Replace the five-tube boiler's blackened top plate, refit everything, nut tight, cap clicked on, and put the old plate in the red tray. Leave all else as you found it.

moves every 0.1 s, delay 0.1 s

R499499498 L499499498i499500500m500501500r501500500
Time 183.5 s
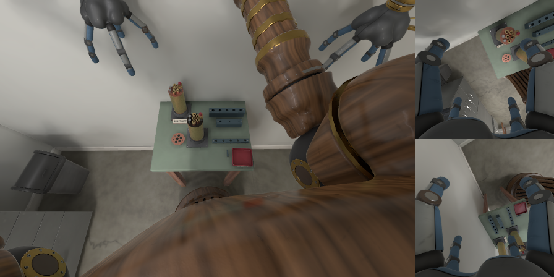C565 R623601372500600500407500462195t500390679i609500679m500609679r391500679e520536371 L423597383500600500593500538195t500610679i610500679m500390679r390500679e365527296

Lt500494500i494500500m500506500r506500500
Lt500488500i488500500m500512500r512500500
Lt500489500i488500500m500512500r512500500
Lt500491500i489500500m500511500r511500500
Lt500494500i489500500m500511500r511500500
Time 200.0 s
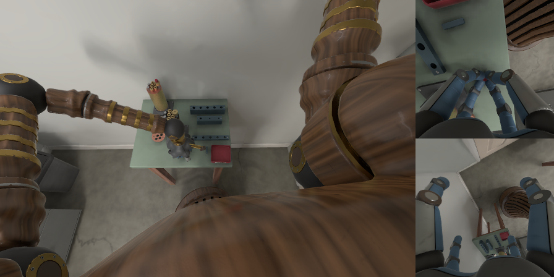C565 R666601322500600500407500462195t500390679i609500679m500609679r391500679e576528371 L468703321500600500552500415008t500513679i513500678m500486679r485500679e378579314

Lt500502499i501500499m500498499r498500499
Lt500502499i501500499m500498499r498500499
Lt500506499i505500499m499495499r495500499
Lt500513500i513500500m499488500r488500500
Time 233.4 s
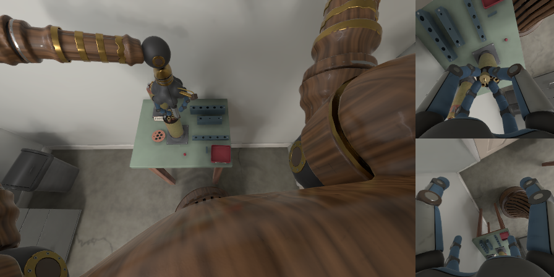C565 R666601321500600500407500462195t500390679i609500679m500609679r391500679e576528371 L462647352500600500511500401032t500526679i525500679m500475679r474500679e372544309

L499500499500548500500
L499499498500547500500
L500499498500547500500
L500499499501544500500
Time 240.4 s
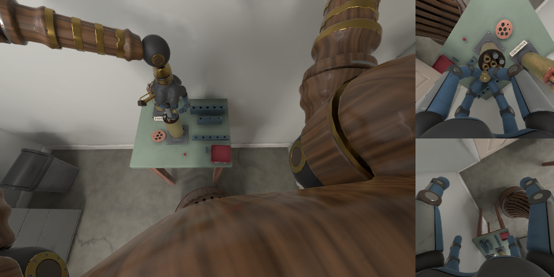C565 R666601321500600500407500462195t500390679i609500679m500609679r391500679e576528371 L462645352500600500401500516030t500525679i524500678m500475679r475500678e378530309

L499499499500537500500
L500499498501544500500m500499500
L500500498501546500500
L499500498500547500500
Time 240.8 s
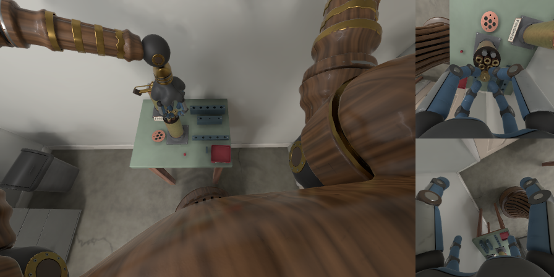C565 R666601321500600500407500462195t500390679i609500679m500609679r391500679e576528371 L463645352500600500425500566031t500525679i525500678m500475679r475500678e377533309

L499499499500548500500
L500499499500548500500
L500499498500547500500
L500499498501547499500
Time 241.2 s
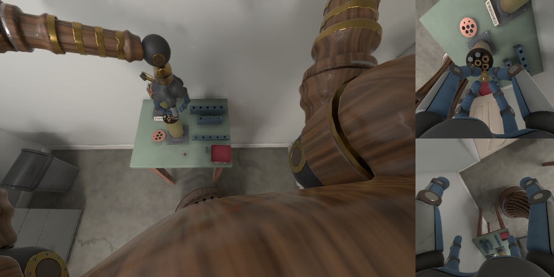C565 R666601321500600500407500462195t500390679i609500679m500609679r391500679e576528371 L463645352500600500497500600031t500525679i525500678m500474679r475500678e375536309

L499500498501547499500
L499500498500547500500
L499499499500547500500
L499499499500547500500
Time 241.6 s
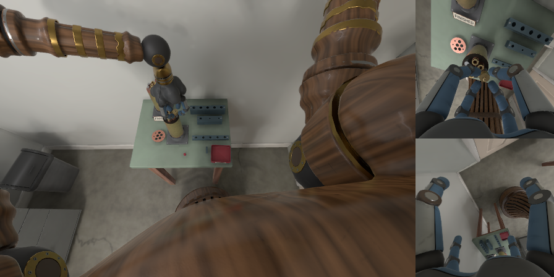C565 R666601321500600500407500462195t500390679i609500679m500609679r391500679e576528371 L462645352500600500563500577031t500525679i525500678m500474679r475500678e374539309

L499499499501547500500
L500499498501548500500
L499500498500548500500
L499500498500547500500
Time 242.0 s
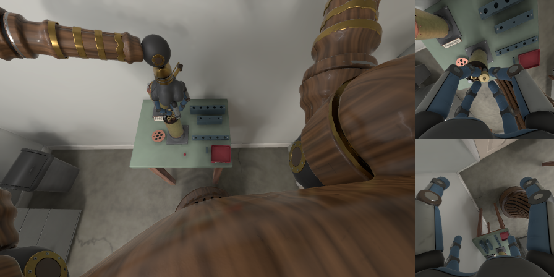C565 R666601321500600500407500462195t500390679i609500679m500609679r391500679e576528371 L462645352500600500597500524031t500525679i525500678m500474679r475500678e373541309

L499499499500547499500
L500499499500547499500
L500499498500547500500
L500499498500547500500
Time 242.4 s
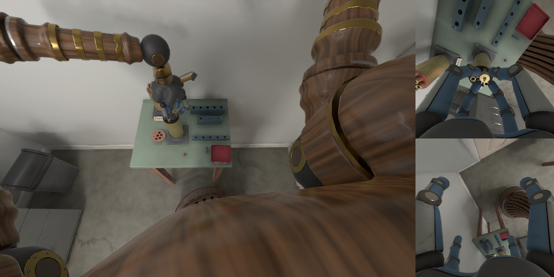C565 R666601321500600500407500462195t500390679i609500679m500609679r391500679e576528371 L463645352500600500585500447031t500525679i525500678m500474679r475500678e372543309

L500500498500547500500
L499500499500547500500
L499499499500548500500
L499499499501548500500
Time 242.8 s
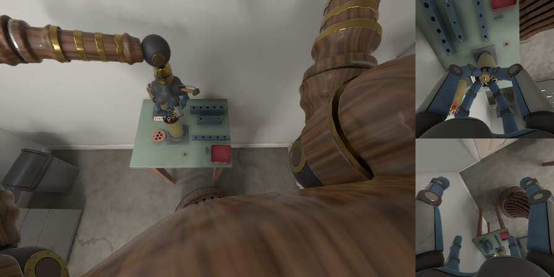C565 R666601321500600500407500462195t500390679i609500679m500609679r391500679e576528371 L462645352500600500537500407031t500525679i525500678m500474679r475500678e372545309

L499499498501547499500
L500499498500547500500
L500500498500547500500
L500500499500547500500
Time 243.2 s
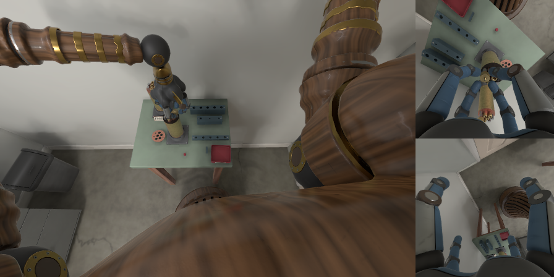C565 R666601321500600500407500462195t500390679i609500679m500609679r391500679e576528371 L463646352500600500458500409031t500525679i525500678m500474679r475500678e371546309

L499499499500544500500
L499499499500538500500
L499499498500526500500
L499499498501512500500
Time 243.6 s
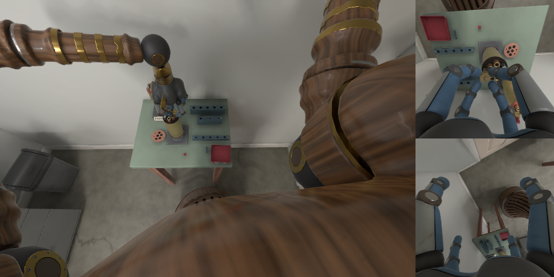C565 R666601321500600500407500462195t500390679i609500679m500609679r391500679e576528371 L463645352500600500421500439031t500525679i525500678m500474679r475500678e371548309

hold
L500500498500500500500
hold
hold
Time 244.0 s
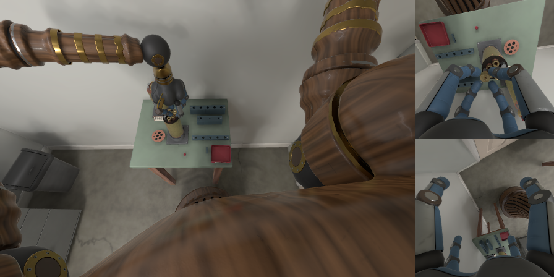C565 R666601321500600500407500462195t500390679i609500679m500609679r391500679e576528371 L463646352500600500420500440031t500525679i525500678m500474679r475500678e371548309

L499499499
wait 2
L499499498500499500500t500495500i496500501m500504501r504500501
L499499498500498500500
L500499499500498500500t500494500i495500500m500505500r505500500
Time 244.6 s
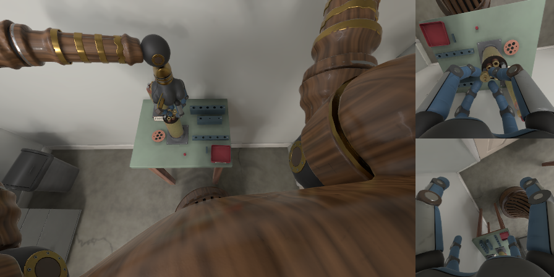C565 R666601321500600500407500462195t500390679i609500679m500609679r391500679e576528371 L462645352500600500421500439026t500522679i523500679m500476680r477500679e371547309

L500500499500498500500t500494499i494500499m500507499r506500499
L499500498500498500500t500499499i494500499m500506499r506500499
L499500498501497500500t500498499i498500499m500502499r503500499
L500500499t500495497i494500496m500506496r507500496
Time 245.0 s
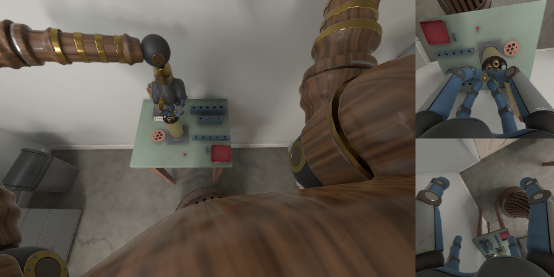C565 R666601321500600500407500462195t500390679i609500679m500609679r391500679e576528371 L462645352500600500423500436022t500521679i520500680m500480680r479500680e371547309

L500500499500496500500t500491496i490500494m500510494r511500494
L499500498500486500500t500490495i488500493m500512493r513500493
L499499498500475500500
L500499498500465500500
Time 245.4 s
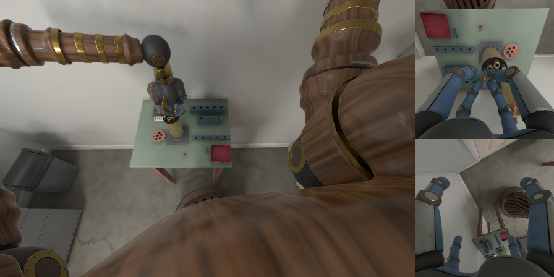C565 R666601321500600500407500462195t500390679i609500679m500609679r391500679e576528371 L462645352500600500438500421019t500519679i519500678m500480678r480500679e371547309

L500499499500457500500
L500499499500453500500
L499499499500452500500
L499499498500452500500
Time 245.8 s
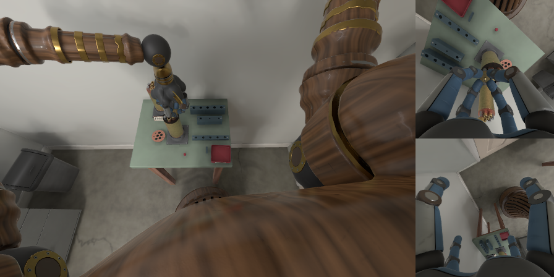C565 R666601321500600500407500462195t500390679i609500679m500609679r391500679e576528371 L462645352500600500502500400019t500519679i519500678m500480678r480500679e372546309

L499499498500452500500
L500500498501452500500
L500500499501452500500
L499499499500453500500
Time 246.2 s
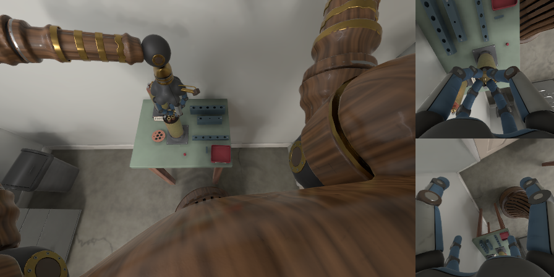C565 R666601321500600500407500462195t500390679i609500679m500609679r391500679e576528371 L463645352500600500568500427019t500519679i519500678m500480678r480500679e372544309

L499499498500453499500i489500495m499511495r512502494
L499500498500452500500
L499500498500452500500
L500500498500452500500e504495502
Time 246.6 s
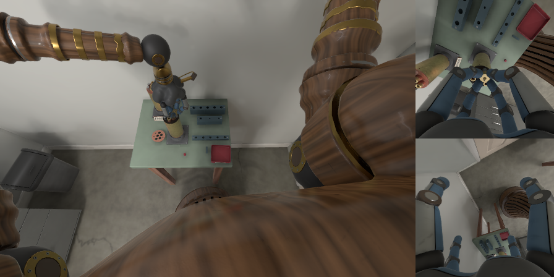C565 R666601321500600500407500462195t500390679i609500679m500609679r391500679e576528371 L462645352500600500600500490019t500519679i519499678m500480679r480500679e373542309

L500500498500452500500
L500500499500453500500
L499500499500453500500
L499500498500452500500
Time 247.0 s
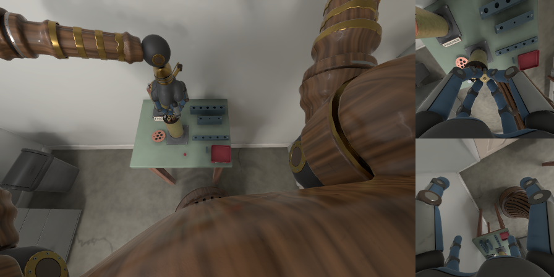C565 R666601321500600500407500462195t500390679i609500679m500609679r391500679e576528371 L462646352500600500575500566019t500519679i519499679m500480679r480500679e374540309

L499500498500452500500
L500500498500454500500
L500500498500461500500
L500500498500471500500
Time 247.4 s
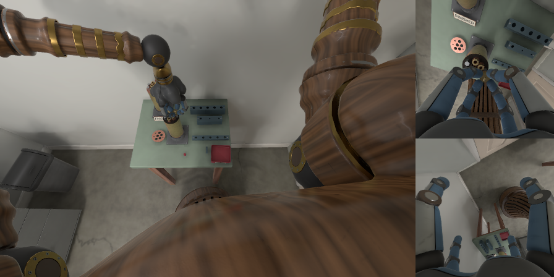C565 R666601321500600500407500462195t500390679i609500679m500609679r391500679e576528371 L462646352500600500527500596019t500519679i519499679m500480679r480500679e375538309

L500500498500485500500t500492496i489501494m500512494r512500493
hold
hold
L499495499
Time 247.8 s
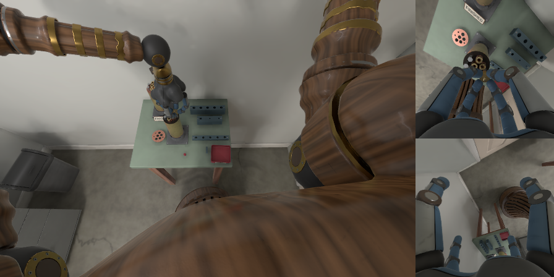C565 R666601321500600500407500462195t500390679i609500679m500609679r391500679e576528371 L463646352500600500513500599019t500519679i519500678m500480679r480500679e375537309

L499491499
L500486499
L500481498t500496499i497500499m500504498r503501499
L499479497500504500500t500500501i499500500m500500499r500500501
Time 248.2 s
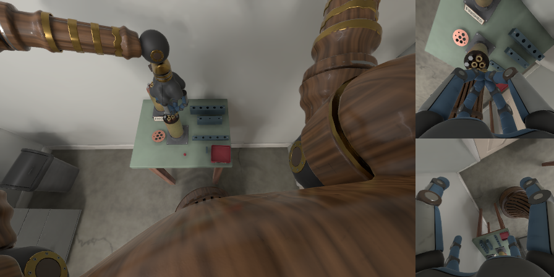C565 R666601321500600500407500462195t500390679i609500679m500609679r391500679e576528371 L462639352500600500514500599006t500513677i513500675m500488675r488501675e374534308

L499476498500509500500t500499499i498500499m500501499r502499500
L499477497500513500500t500500502i502500503m500498503r498499503
L498482495500516500500t500499502i502500503r498500503
L497494490500517500500i501500503m500499503r499500503
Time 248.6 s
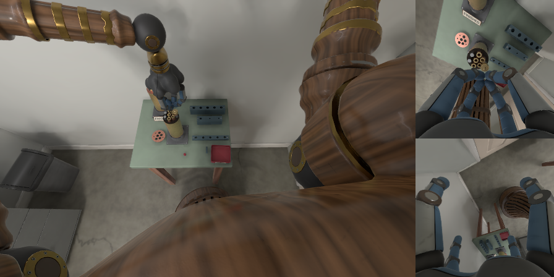C565 R666601321500600500407500462195t500390679i609500679m500609679r391500679e576528371 L462631351500600500532500595009t500514678i514500678m500485678r486500678e373530305

L495506485500517500500t500496500i497500501m500503501r503500501
L494515482500516500500t500495500i496500500r504500500
L496511488500510500500t500495500i495500500m500505500r505500500
Lt500494500i494500500m500505500r506500500
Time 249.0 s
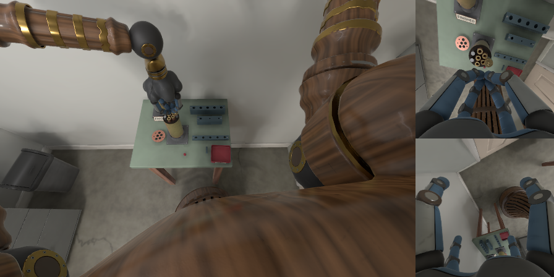C565 R666601321500600500407500462195t500390679i609500679m500609679r391500679e576528371 L461635346500600500552500585004t500510680i513500680m500487680r487500680e370532304

Lt500495499i493500499m500506499r507500499
L500500500500500500500t500504498i501500498m500498498r498501498
L501500502t500512499i507501497m500493498r492501497
L501501506t500512499i514501499m500487499r486501499
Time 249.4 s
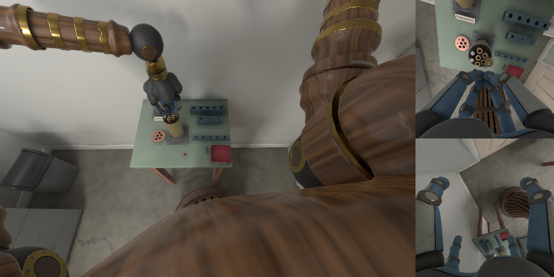C565 R666601321500600500407500462195t500390679i609500679m500609679r391500679e576528371 L461635346500600500552500585008t500514679i513500679m500486679r486500679e371532305

L502502511t500512500i512500500m500488500r488500500
L504502512
L503501510
L501500505
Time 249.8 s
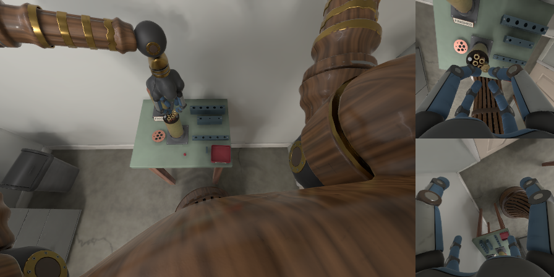C565 R666601321500600500407500462195t500390679i609500679m500609679r391500679e576528371 L462637352500600499552500585031t500525679i525500679m500475679r475500679e373534307

L500500501
hold
hold
hold
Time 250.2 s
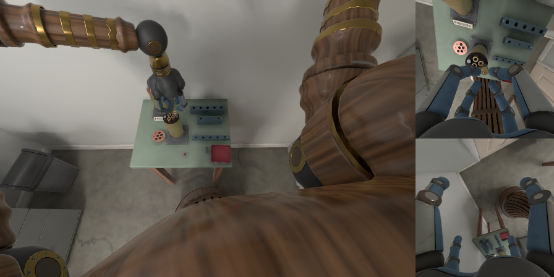C565 R666601321500600500407500462195t500390679i609500679m500609679r391500679e576528371 L462637352500600500552500585032t500526679i525500679m500474679r474500679e373534307

hold
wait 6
L498499499
hold
hold
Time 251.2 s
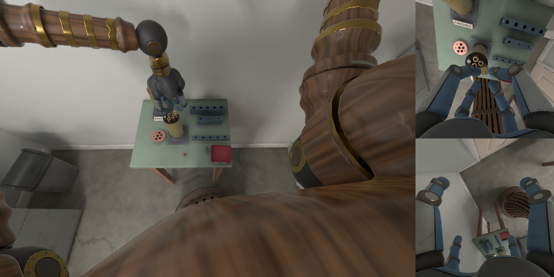C565 R666601321500600500407500462195t500390679i609500679m500609679r391500679e576528371 L462637353500600500552500585032t500526679i525500679m500474679r474500679e373534307

hold
L499499498500511500500
L499499498500524500500
L499500498500535500500
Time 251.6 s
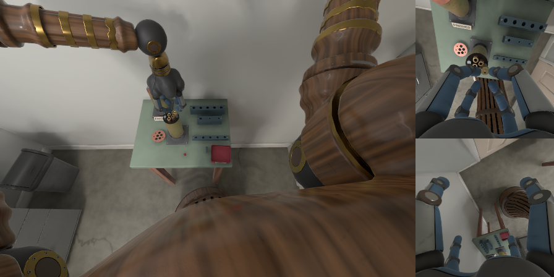C565 R666601321500600500407500462195t500390679i609500679m500609679r391500679e576528371 L462636352500600500571500570032t500526679i525500679m500474679r474500679e373535307

L499500498501543500500
L499500498501546500500
L500499498500546500500
L500499499500546500500
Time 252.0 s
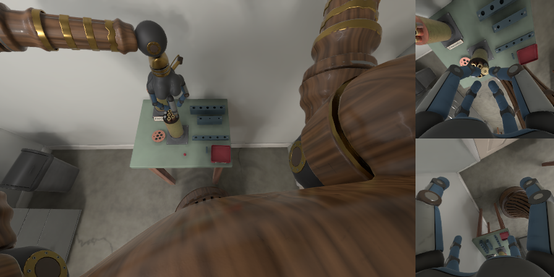C565 R666601321500600500407500462195t500390679i609500679m500609679r391500679e576528371 L462637352500600500600500509032t500526679i525500679m500474679r474500679e372538307

L499499499500547500500
L499500499500547500500
L499500498500546500500
L499499498500546500500
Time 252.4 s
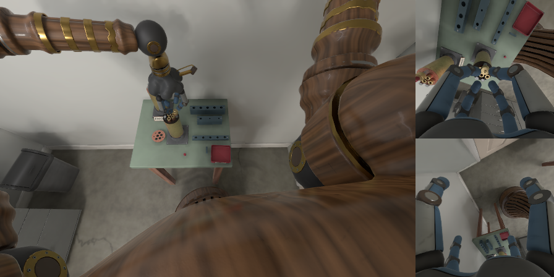C565 R666601321500600500407500462195t500390679i609500679m500609679r391500679e576528371 L462637352500600500581500442032t500526679i525500679m500474679r474500679e371541307

L500499498500546500500
L500499499500546500500
L500500499500546500500
L499500498500546500500
